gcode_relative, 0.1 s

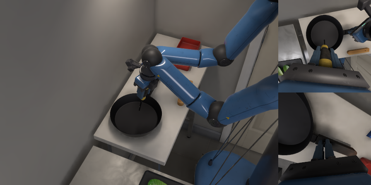R 540 -169 60, 0 0 -100, 32 -95 0, 10. L 548 8 222, 15 -7 -99, -60 -80 -3, 30. Camera 429 885 1279, 10 -64 -77, -99 -13 -2

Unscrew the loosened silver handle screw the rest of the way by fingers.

T1 G91 G1 X0.1 Y0.1 Z0.4 A0.0 B0.0 C6.2 S6.1
T2 G91 G1 X0.0 Y0.0 Z0.0 A0.0 B0.0 C0.0 S20.0
